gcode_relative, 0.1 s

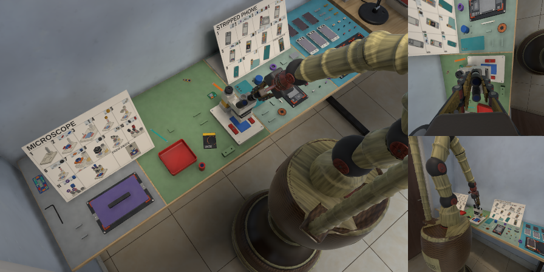R 427 -76 1065, 41 -8 -91, -89 18 -42, 25. Base. Camera 119 619 2092, 29 -35 -89, -73 -68 3

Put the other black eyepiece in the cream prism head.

G91 G1 X1.3 Y0.3 Z-1.6 A0.0 B-0.2 C0.2 S0.0
